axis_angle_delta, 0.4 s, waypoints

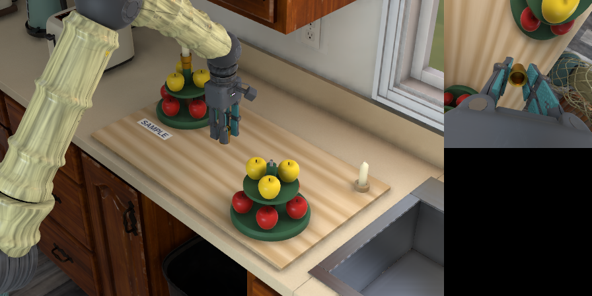R 752 -285 1087, 1 0 -100, -99 11 -1, 30. Camera -479 -1105 2112, 67 45 -59, 55 -84 -2

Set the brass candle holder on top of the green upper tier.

position: -3.4 -11.2 4.5; rotation: -0.01 0.02 1.00 20.1; gripper: 0.0
